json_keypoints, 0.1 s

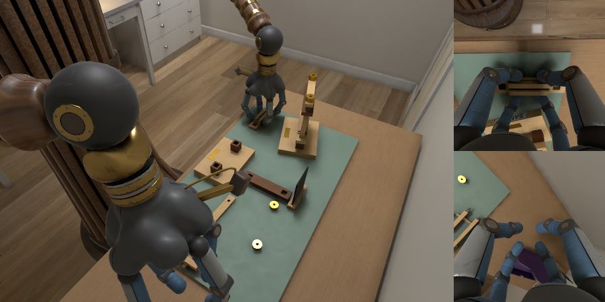R 605 -460 288, 35 -15 -92, -16 -98 10, 42, tips 0 -31 179, 31 0 179, 0 31 179, -31 0 179. L 485 257 28, 0 0 -100, -56 83 0, 49, tips 0 34 179, 33 1 179, -1 -35 179, -35 -1 179. Base. Camera 714 -577 720, -29 64 -72, 92 40 -2
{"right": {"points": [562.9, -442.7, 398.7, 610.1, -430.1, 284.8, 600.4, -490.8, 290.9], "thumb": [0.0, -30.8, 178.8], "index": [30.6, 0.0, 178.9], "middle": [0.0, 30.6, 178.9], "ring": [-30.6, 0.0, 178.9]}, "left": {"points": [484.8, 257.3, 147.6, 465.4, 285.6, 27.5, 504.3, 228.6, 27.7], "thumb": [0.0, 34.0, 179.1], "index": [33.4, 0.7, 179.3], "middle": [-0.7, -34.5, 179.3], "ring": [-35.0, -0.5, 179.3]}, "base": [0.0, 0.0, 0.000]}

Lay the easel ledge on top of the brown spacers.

{"right": {"points": [563.2, -442.6, 398.7, 610.4, -430.2, 284.8, 600.7, -490.8, 290.8], "thumb": [0.0, -30.5, 179.5], "index": [30.8, 0.0, 179.3], "middle": [0.0, 30.8, 179.3], "ring": [-30.8, 0.0, 179.3]}, "left": {"points": [484.5, 257.4, 145.6, 471.5, 276.0, 25.6, 497.1, 238.3, 25.6], "thumb": [0.0, 22.0, 174.1], "index": [17.4, -0.3, 171.3], "middle": [0.3, -18.5, 171.3], "ring": [-17.0, -0.5, 171.3]}}
